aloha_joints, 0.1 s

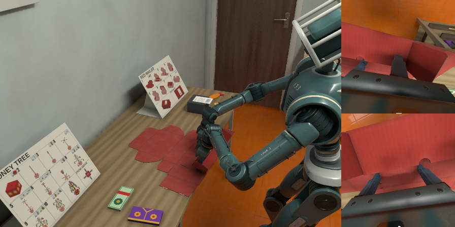R joints 57 14 -77 72 49 -79 62, 524 -52 796, 17 -2 -98, 10 100 0, 100. L joints 44 27 -65 95 37 -83 52, 485 106 815, 28 -2 -96, 11 99 1, 0. Torso joints 431. Base. Camera 129 1234 1763, 35 -79 -49, -92 -39 -3
[0.768, 0.479, -1.126, 1.665, 0.653, -1.457, 0.901, 0.00, 0.990, 0.241, -1.338, 1.248, 0.859, -1.383, 1.091, 0.91, 0.431, 0.000, 0.000, 0.000]

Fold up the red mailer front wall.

[0.763, 0.473, -1.130, 1.643, 0.650, -1.444, 0.895, 0.00, 0.975, 0.235, -1.347, 1.218, 0.856, -1.364, 1.082, 0.91, 0.430, 0.000, 0.000, 0.000]
